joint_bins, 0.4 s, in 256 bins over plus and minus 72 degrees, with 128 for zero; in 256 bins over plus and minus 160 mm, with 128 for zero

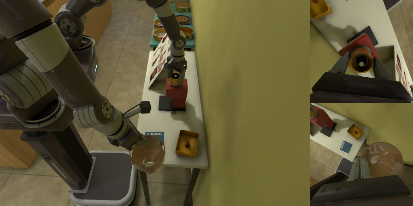R joints 26 -9 51 116 69 25 54, 359 -238 351, 36 27 -90, 58 -81 -1, 6. L joints 7 49 26 79 0 27 38, 491 238 201, -1 0 -100, -70 71 0, 68. Torso joints 864. Base. Camera 428 -558 862, -4 68 -73, 100 4 -3

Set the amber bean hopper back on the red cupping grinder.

128 128 128 128 128 128 128 0 128 128 128 127 127 129 208 185 128 128 128 128
